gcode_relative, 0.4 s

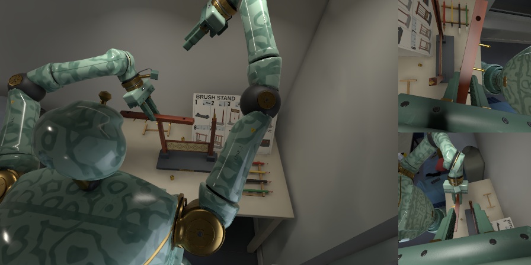R 519 -131 619, -6 68 -73, 100 10 1, 36. L 452 -10 366, -15 -46 -88, -99 13 10, 21. Base. Camera -71 -253 893, 66 10 -74, 16 -99 2

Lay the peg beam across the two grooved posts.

T1 G91 G1 X0.0 Y-0.3 Z-0.1
T2 G91 G1 X50.9 Y-70.5 Z12.7 A6.8 B-4.5 C9.4 S0.0
